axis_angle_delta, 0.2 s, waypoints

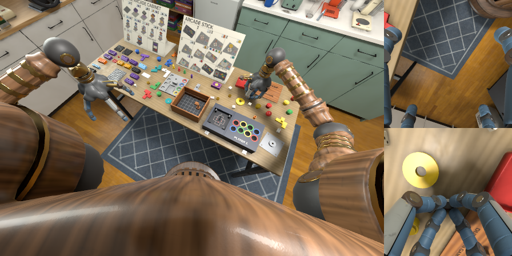R 679 -321 824, 0 0 -100, 71 -71 0, 15, tips 0 -17 178, 17 -1 178, -1 17 177, -18 0 178. L 416 456 968, 0 0 -100, -64 -77 0, 195, tips 0 110 179, 110 0 179, 0 -110 179, -110 0 179. Base. Camera 84 18 1523, 41 4 -91, 11 -99 1

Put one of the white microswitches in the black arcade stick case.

right position: 0.4 1.0 -0.1; rotation: -0.01 -0.01 -1.00 9.5; gripper: 1.1; thumb: 0.0 0.1 0.0; index: -0.4 0.0 -0.2; middle: 0.0 -0.3 -0.1; ring: 0.4 0.0 -0.2
left position: 0.0 0.0 0.0
base: 0.0 0.0 0.0
